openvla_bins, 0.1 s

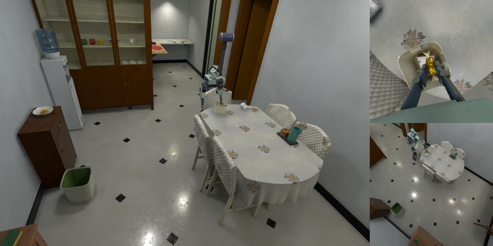R 453 -254 2432, 16 85 51, -21 53 -82, 24. Base. Camera 2031, 6 -83 -55

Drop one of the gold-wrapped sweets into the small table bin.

128 138 134 129 122 123 39 128 128 128
